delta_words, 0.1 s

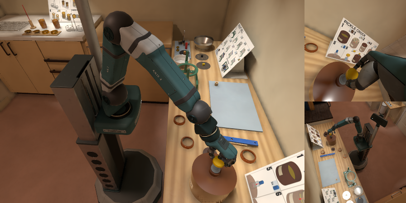R 226 627 319, 0 100 0, 80 0 -60, 23, tips 15 20 124, 15 71 125, 6 44 63. Base. Camera 872, -3 70 71, 100 4 0

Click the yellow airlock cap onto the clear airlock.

R down 7 tipaway 0 close 15t501517497i502485496m500500500 B500500500
